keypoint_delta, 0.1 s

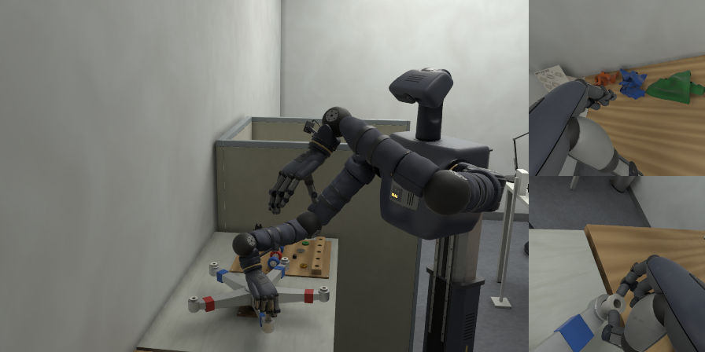R 10 814 1416, 0 100 2, 56 2 -83, 10, tips 18 29 108, 18 63 108, 7 45 63, -10 43 56, -22 42 51. L 73 393 1205, 0 100 0, 90 0 43, 96, tips 15 12 123, 21 -106 124, 4 -106 125, -13 -107 122, -28 -104 102. Base. Camera 1672, 0 26 97, 100 0 0

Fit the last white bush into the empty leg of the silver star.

R500511500505500491494499507t502526483i505475483m500499500r500500500l501500500 L500500500 B500500500
